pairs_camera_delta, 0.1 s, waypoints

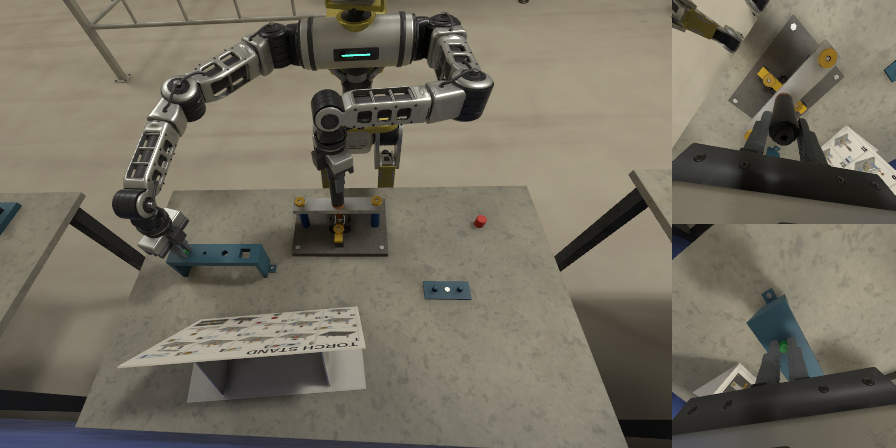R -402 72 804, 7 54 84, 30 -81 50, 12. L -1 -106 760, 7 54 84, 46 73 -51, 36. Base. Camera 800, -7 -54 -84

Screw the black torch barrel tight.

R: position x=+0 y=+0 z=-1 rotation rx=-0.1 ry=-0.2 rz=-0.1 grip=-12 | L: position x=+0 y=-1 z=+0 rotation rx=+0.4 ry=+3.6 rz=+5.6 grip=-10 | base forward=+0 left=+0 turn_left=+0.0
